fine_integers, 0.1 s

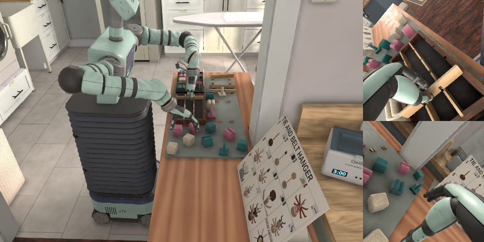R 416 -419 144, 0 0 -100, 100 0 0, 81, tips 13 -10 103, 18 89 104, 3 90 105. L 416 -21 60, -5 25 -97, -8 96 26, 1, tips 13 -32 105, 18 -45 106, 4 -46 105. Base. Camera 499 -1385 849, -8 82 -57, 100 8 -3
41573,-41865,14388,-22192,-22202,20,8060,1260,-1034,10330,1783,8898,10428,339,8963,10528,41610,-2088,5972,1316,-30706,-3988,68,1252,-3228,10492,1782,-4485,10610,375,-4629,10524,0,0,0

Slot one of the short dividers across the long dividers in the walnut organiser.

41572,-41879,14381,-22198,-22208,40,8060,1258,-1031,10331,1784,8896,10429,337,8961,10529,41631,-1899,5798,1299,-30904,-2437,0,1352,-4138,10176,1733,-3823,10339,385,-4384,10407,2,12,2
